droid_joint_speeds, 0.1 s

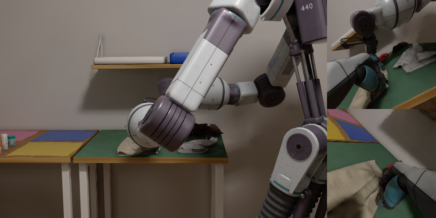R joints 49 21 -63 97 4 -92 84, 653 -11 781, 0 0 -100, 90 -43 0, 36, tips 21 30 153, 30 87 155, 6 86 154. L joints 14 43 -33 111 59 -22 -26, 542 101 787, 32 -35 -88, -59 65 -48, 0, tips 21 -47 154, 31 -63 155, 6 -60 154. Torso joints 540. Base. Camera -784 1398 1202, 69 -71 -14, -72 -70 -1

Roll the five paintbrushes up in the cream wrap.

[0.00, 0.00, 0.00, 0.00, 0.00, 0.00, 0.00, 0.74, -0.008, -0.018, 0.010, 0.002, 0.017, 0.011, 0.000, 0.011, 0.008, 0.00, 0.00, 0.00, 0.00, 0.00, 0.00, 0.00, 1.00, 0.000, 0.000, 0.000, 0.000, 0.000, 0.000, 0.000, 0.000, 0.000, 0.000, 0.000, 0.000, 0.00]
